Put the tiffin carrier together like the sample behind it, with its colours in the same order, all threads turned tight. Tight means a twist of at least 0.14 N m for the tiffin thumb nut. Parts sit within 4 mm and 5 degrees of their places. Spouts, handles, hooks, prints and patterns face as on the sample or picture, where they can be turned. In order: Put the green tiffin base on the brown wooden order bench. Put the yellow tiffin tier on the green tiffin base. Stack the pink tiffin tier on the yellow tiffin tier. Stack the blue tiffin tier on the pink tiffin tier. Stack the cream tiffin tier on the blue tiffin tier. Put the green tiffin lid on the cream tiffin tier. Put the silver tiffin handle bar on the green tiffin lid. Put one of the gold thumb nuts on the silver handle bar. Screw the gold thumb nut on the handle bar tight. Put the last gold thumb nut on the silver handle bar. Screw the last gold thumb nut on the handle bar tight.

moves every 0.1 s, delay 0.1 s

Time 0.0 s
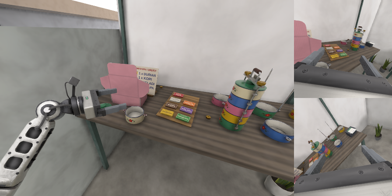C531 R622519248560550563559527423110e587520147 L475558348587507548548507412110e405595266 E521531

hold
R500498500 L500498500
R500493500e500493500 L500493500e500493500
R500487500e500486500 L500486500e500486499
R500481500e500480500 L500480500e500480500
R500476500e501478501 L500476500e499478502
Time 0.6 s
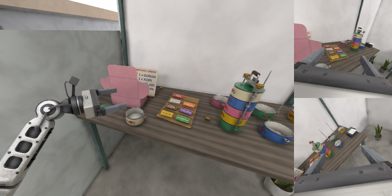C531 R622518248560550563559527423110e587519147 L475558348587507548548507412110e404595267 E521531

R500474500e501477501 L500475500e499477503
R500477500e500478500 L500478500e500479501
R500480500e500479500 L500480500e500480500
R500480500e500480500 L500480500e500480500
R500480500e500480500 L500480500e500480500
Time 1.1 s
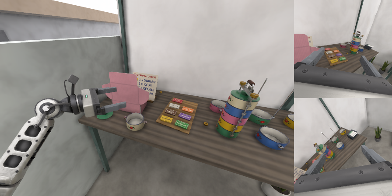C531 R622517248560550563558527423110e587520147 L475557348587507548548507412110e404595267 E521531

R500480500e500480500 L500480500e500480500
R500480500e500480500 L500480500e500480500
R500481500e500481500 L500481500e500480499
R500480500e500480500 L500480500e500480500
R500481500e500480500 L500481500e501480499
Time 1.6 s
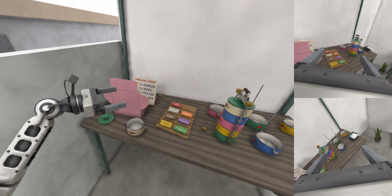C531 R622517248560550563559527423110e587520147 L475557348587507548548507412110e404595267 E521531

R500481500e500480500 L500481500e501480499
R500483500e499481499 L500483500e501481498
R500488500e498485499 L500488500e502485497
hold
hold
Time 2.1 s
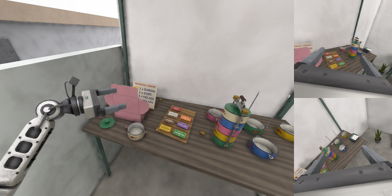C531 R622519248560550563559527423110e587520147 L475559348587507548548507412110e405595266 E521531

hold
hold
hold
E498501
E481508
E453520
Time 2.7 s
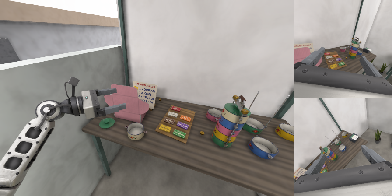C532 R621518253557550565561527426110e590519150 L470558347585507552551507414110e403595263 E519532

E424532
E410538
E416535
E443524
hold
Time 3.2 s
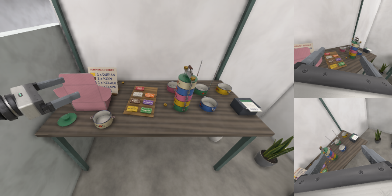C541 R604515297529550582585527454110e613516190 L429555329560507580579507440110e398591225 E497541

hold
hold
hold
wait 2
L498498502498496501500
L495497504496492502500
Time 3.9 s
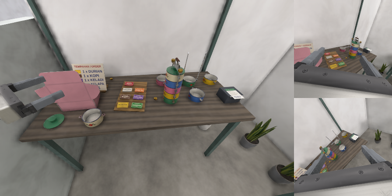C542 R601515301526550583586527457110e614516195 L424554326555508583583507445110e397591221 E495542

L493497505493489503500
L491496506492487503500
L490494506491485503500
L490494506491484502500
L490494506491484502500
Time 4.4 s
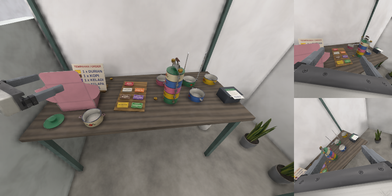C542 R601515301526550583586527457110e614516195 L420552329535522591593505463110e390584224 E495542

L489495506490484501500
L489495505490484500500
L489494505490485500500
L489494505490485500500
L489494504491484499500
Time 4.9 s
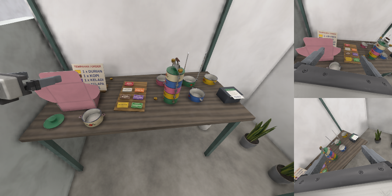C542 R601515301526550583586527457110e614516195 L415549332508539592600503490110e382574236 E495542

L490495504491484498500
L490495504491485498500
L491495503492487498500
L493495502493488498500
L495496501494491498500
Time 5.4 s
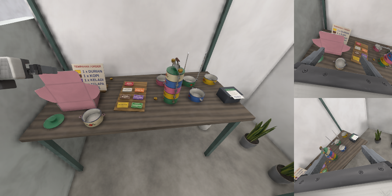C542 R601515301526550583586527457110e614516195 L409546334483554582598500520110e380564250 E495542

L497497501496494499500
hold
hold
hold
B500500498
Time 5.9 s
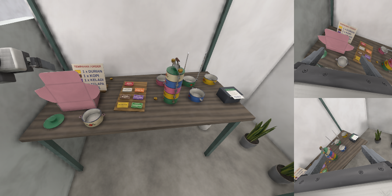C542 R601515301526550583586527457110e614516195 L408545334479557579597500525110e381562254 E495542

B500500492
B500500482
L500500500 B500500473
R501500499 L501500501 B500500464
B500500455
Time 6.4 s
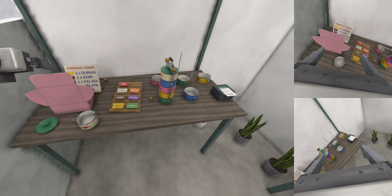C542 R601515301526550583586527457110e614516195 L408545335479557579597500525110e381562254 E495542

B500500447
B500500441
B500500435
L501500500 B500500430
B500500425
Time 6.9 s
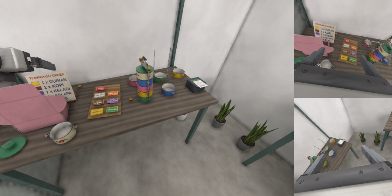C542 R601515301526550583586527457110e614516195 L409545335479557579597500525110e381562255 E495542

R501500499 B500500422
B500500420
B500500418
B500500418
B500500420
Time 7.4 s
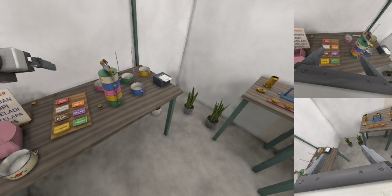C542 R601515301526550583586527457110e614516194 L409545335479557579597500525110e381562255 E495542

B500500422
B500500425
B500500429
B500500435
B500500441
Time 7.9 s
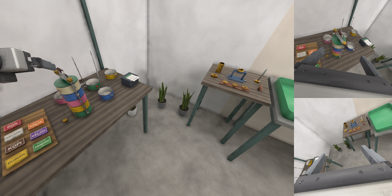C542 R601515301525550583586527457110e614516194 L409545335479557579597500525110e381562255 E495542

R499500501 B500500448
L499500500 B500500456
B500500464
B500500473
B500500482
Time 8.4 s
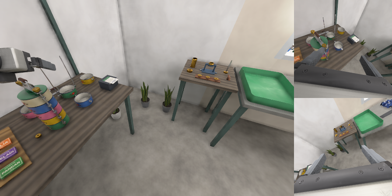C542 R601515301525550583586527457110e614516196 L408545335479557579597500525110e381562254 E495542

L499500499 B500500491
R499500501 B503500494
B511500487
B522500474
R501501502 L501501503 B533499461
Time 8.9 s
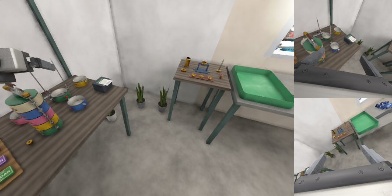C542 R601515301526549583586527457110e615516195 L408545334479557579597500525110e381562251 E495542

B542498450
B550497441
B556497433
R501500501 L501501502 B560496428
B563495425
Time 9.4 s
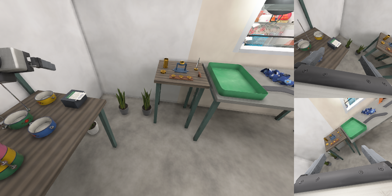C542 R601514301526550583586527457110e615516195 L409545335479557579597500525110e381562248 E495542

B564495423
R501501500 B563496424
B560496427
B556496433
B550497440
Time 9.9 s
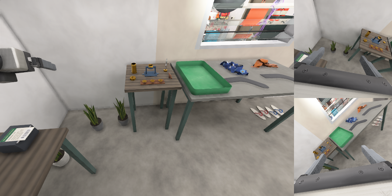C542 R601515301526550583586527457110e614516194 L409545335479557579597500525110e382562255 E495542

B543498448
L500499498 B534499459
B524499471
R500500499 L499499498 B514499483
R499500500 L498499497 B505500495
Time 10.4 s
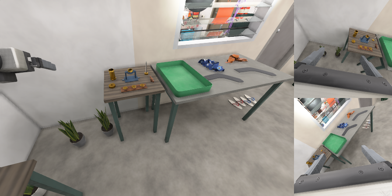C542 R601515301526550583586527457110e614516194 L408545335479557579597500525110e381562254 E495542

B500500503
R499499499 B500500509
B503500513
B505501517
B506501522
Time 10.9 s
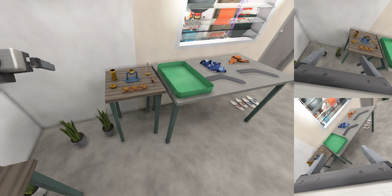C542 R601515301526550583586527457110e614516194 L408545334479557579597500525110e381562254 E495542

B506500526
B507500531
R500500501 B508500535
R499500501 L499500500 B509500540
B510500544
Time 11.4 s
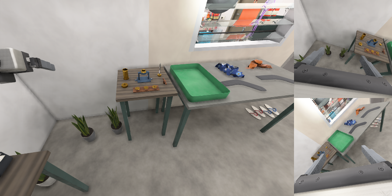C542 R601515301526550583586527457110e614515195 L408545334479557579597500525110e381562254 E495542

B511501548
B512501551
B512501555
B513500559
R500500500 L500500499 B514500563
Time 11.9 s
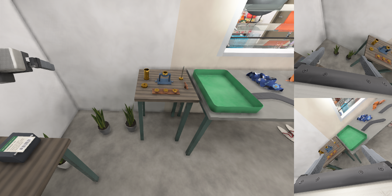C542 R601515301526550583586527457110e614515195 L408545334479557579597500525110e381562254 E495542

B515501566
R499500501 B515501568
B516501571
B516501574
B517502577
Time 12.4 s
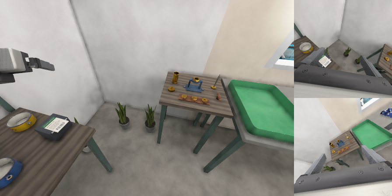C542 R601515302526550583586527457110e614515196 L408545334479557579597500525110e381562254 E495542

L499500500 B518502579
L499500500500499500500 B518501580
B518501582
B519501584
B519502585
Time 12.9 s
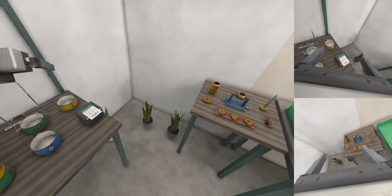C542 R600515302526550583586527457110e614515196 L408545334479557579597500526110e381562254 E495542

B519502586
B519502586
B519501587
B519501587
B520501588
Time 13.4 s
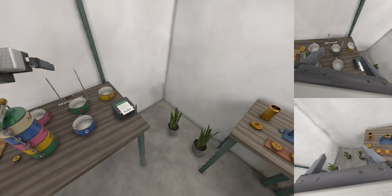C542 R601515302526550583586527457110e614515196 L408545334479557579597500526110e381562254 E495542

B520502587
B519502586
B519502585
B519501585
B519501584
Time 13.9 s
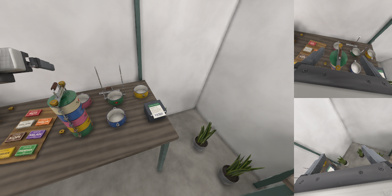C542 R601515302526550583586527457110e614515196 L408545334479557579597500526110e381562254 E495542

B518501582
B518501580
B517501578
B517502576
B516502573
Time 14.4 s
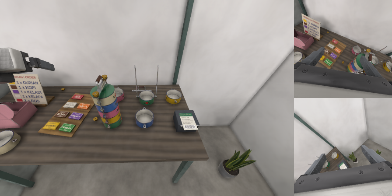C542 R601515302526550583586527457110e614515195 L408545334479557579597500526110e381562254 E495542

B516501570
B515500567
B514501565
B514501562
B513501558
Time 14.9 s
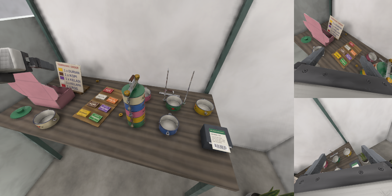C542 R601515302526550583586527457110e614515196 L408545334479557579597500526110e381562254 E495542

B512500554
R501500499 L501500500 B511500550
B511500547
B510501543
B509501538
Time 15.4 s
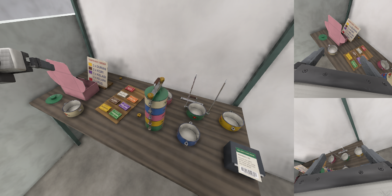C542 R601515301526550583586527457110e614515193 L408545334479557579597500526110e381562255 E495542

L500500500 B507500534
B506500530
B505500525
B505500520
B504500516
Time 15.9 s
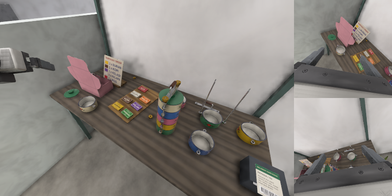C542 R601515301526550583586527457110e614515194 L408545334479557579597500526110e381562254 E495542

R501500499 L501500501500501500500 B503500511
B501500507
hold
hold
hold
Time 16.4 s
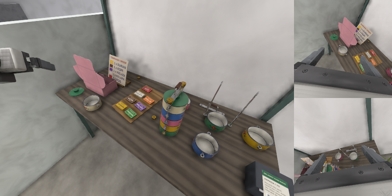C542 R601515301526550583586527457110e614516195 L408545334479557579597500525110e381562254 E495542

hold
hold
R498500512499499500460
R496500525499498499460
R494501539498497498460
R493501547498496498466
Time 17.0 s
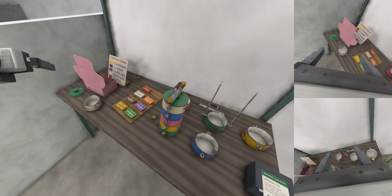C542 R599515314524551582588524459038e618510205 L408545334479557579597500525110e381562254 E495542

R492502551498495498500
R492504550498495498500
R493515545498495498500
R494528538497495498500
R496540524498495497500
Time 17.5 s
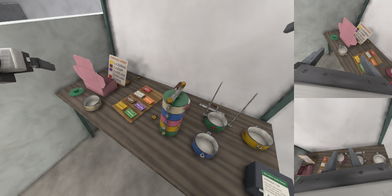C542 R596522336519555581592519466036e624504231 L408545334479557579597500525110e381562254 E495542

R498548513498495497500e506513510
R498551507498495498500e505513506
R498552505498496498500
R498552505498496498500
R499552505498496498500
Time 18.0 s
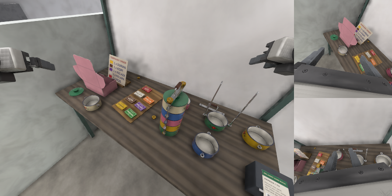C542 R595549341515557581595514473036e627511236 L408545334479557579597500525110e381562254 E495542

R499553505497495498500
R499552505497495497500
R499552505498496497500
R499552505498496498500
R499552505498496498500
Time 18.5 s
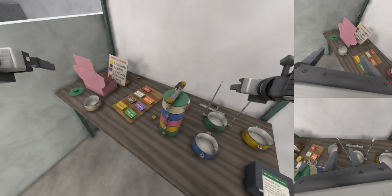C542 R594577344510560579598509480036e629524244 L408545334479557579597500525110e381562254 E495542

R499551505498496497500
R499551505498496497500
R499551505498496497500
R499552505498496497500
R499551505498496498500
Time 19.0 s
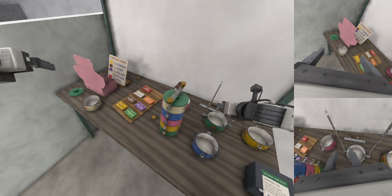C542 R594605347507563578599503488036e628543250 L408545334479557579597500525110e381562254 E495542

R499545504498496498500
R499538504499496498500
R499528503
R500520502499499499500
R500510501
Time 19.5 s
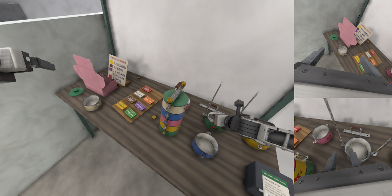C542 R593625348505564576600500493036e625556252 L408545334479557579597500525110e381562254 E495542

hold
hold
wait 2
R501506508
R502514518500499500500
R502522524
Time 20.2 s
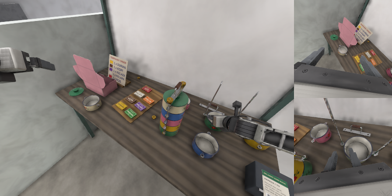C542 R593627351505564576600500493036e623561254 L408545334479557579597500525110e381562254 E495542

R503526525
R502526517
R501524507
R500518501
R500513500
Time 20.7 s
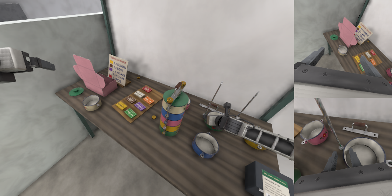C542 R594641360504565576600500494036e616571259 L408545334479557579597500525110e381562254 E495542

R500506500
hold
R500500500
hold
R500500500500500500464
hold
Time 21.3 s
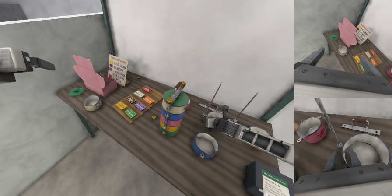C542 R594642360504564576600500494036e616572259 L408545334479557579597500525110e381562254 E495542

hold
hold
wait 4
R500498500
R501487500
R501473500
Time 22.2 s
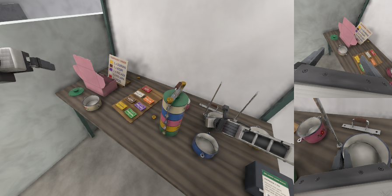C542 R594639359504565576600500494007e616571259 L408545334479557579597500525110e381562254 E495542

R500458501
R499449500
R500445500
R500445500
R500445500
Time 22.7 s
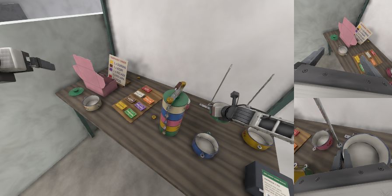C542 R594615359504565576600500494007e624555257 L408545334479557579597500525110e381562254 E495542

R500445500
R500446501
R500445501
R497446502
R493446504
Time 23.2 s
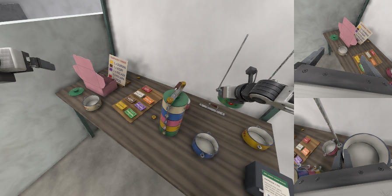C542 R594585360504565576600500494007e627543255 L408545334479557579597500525110e381562254 E495542

R487449508
R481451512
R473457516
R467463519
R461471522
